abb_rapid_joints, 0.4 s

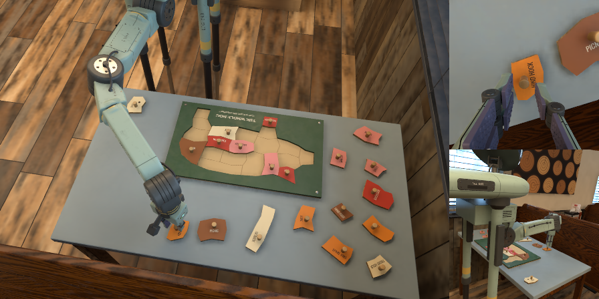R joints 11 98 -104 57 -76 83 66, 864 192 62, 0 0 -100, 37 93 0, 28. Torso joints 606. Base. Camera 1187 388 1069, -51 -8 -86, -16 99 0
MoveAbsJ [10.8,97.7,-103.8,56.8,-75.9,82.9,65.8], vmax, fine, tool0;
g_MoveTo 28.2;
Set_torso [605.7];
Set_base [0.0,0.0,0.0];

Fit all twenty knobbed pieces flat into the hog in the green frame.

MoveAbsJ [10.6,96.3,-104.5,56.6,-76.6,81.5,65.8], vmax, fine, tool0;
Set_base [-0.1,0.0,0.0];
